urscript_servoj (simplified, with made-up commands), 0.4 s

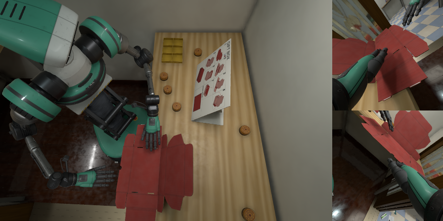R joints -32 24 31 120 75 -64 -59, 314 -344 746, 12 9 -99, 77 62 15, 28, tips 55 104 75, 26 141 100, 5 153 102, -18 145 97, -40 123 85. L joints 23 32 -40 113 46 -56 -15, 434 12 789, 10 -14 -99, -50 85 -17, 30, tips 55 -104 74, 27 -143 97, 4 -153 102, -18 -145 98, -40 -122 85. Torso joints 240. Base. Camera 681 -152 1758, -24 32 -92, 83 55 -3
right: servoj([-0.5570, 0.4256, 0.5368, 2.0892, 1.3027, -1.1097, -1.0299])
right: rq_move(180)
right: set_thumb([0.055, 0.104, 0.075])
right: set_index([0.026, 0.141, 0.100])
right: set_middle([0.005, 0.153, 0.102])
right: set_ring([-0.018, 0.145, 0.097])
right: set_little([-0.040, 0.123, 0.085])
left: servoj([0.4097, 0.5646, -0.7030, 1.9804, 0.8007, -0.9843, -0.2588])
left: rq_move(176)
left: set_thumb([0.055, -0.104, 0.074])
left: set_index([0.027, -0.143, 0.097])
left: set_middle([0.004, -0.153, 0.102])
left: set_ring([-0.018, -0.145, 0.098])
left: set_little([-0.040, -0.122, 0.085])
set_torso([0.240])
set_base([0.000, 0.000, 0.0000])

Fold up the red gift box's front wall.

right: servoj([-0.5378, 0.4132, 0.4890, 2.0160, 1.2906, -1.0689, -1.0906])
right: rq_move(179)
right: set_index([0.027, 0.144, 0.096])
right: set_little([-0.040, 0.122, 0.085])
left: servoj([0.5587, 0.2453, -0.8367, 1.6953, 0.5065, -0.9627, -0.1682])
left: rq_move(177)
